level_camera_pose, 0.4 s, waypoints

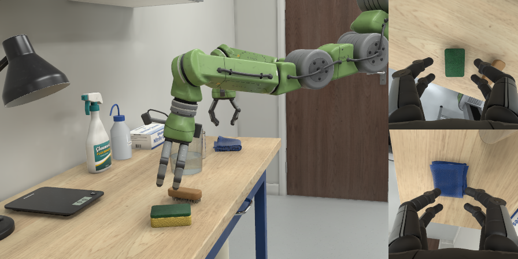R 104 317 1714, 0 100 0, -100 0 10, 45, tips 18 -31 146, 18 30 146, -18 30 147, -18 -30 146. L -73 306 995, -26 97 0, 0 0 100, 78, tips 18 47 146, 18 -47 147, -18 -47 147, -18 47 147. Camera 423, -1 20 98, 100 5 0
R526579679500600500400500510045t500500500i500500500m500500500r500500500 L482577499474597500500500600078t500500500i500500500m500500500r500500500

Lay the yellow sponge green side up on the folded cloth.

R527575683500600500400500510045t500499500m500501500 Lt500499501
